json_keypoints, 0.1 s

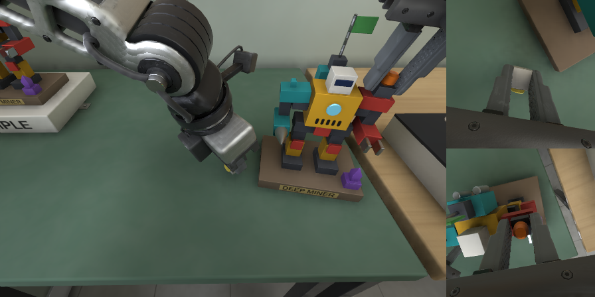R 390 -155 174, 21 8 -97, -5 -99 -9, 23. L 356 27 36, 26 -26 -93, -71 -71 0, 19. Base. Head 8 45. Camera 121 11 297, 70 10 -70, 14 -99 0
{"right": {"points": [365.1, -163.7, 291.1, 391.7, -133.2, 176.1, 389.3, -176.0, 172.3]}, "left": {"points": [324.6, 58.5, 147.5, 342.1, 13.3, 35.9, 370.0, 41.1, 36.0]}, "base": [0.0, 0.0, 0.000], "head": [0.141, 0.781]}

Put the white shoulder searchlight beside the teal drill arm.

{"right": {"points": [364.1, -164.8, 309.1, 391.0, -131.4, 194.4, 388.3, -180.1, 190.1]}, "left": {"points": [325.2, 54.7, 198.5, 347.7, 14.1, 86.9, 367.1, 34.5, 87.0]}, "head": [0.141, 0.780]}
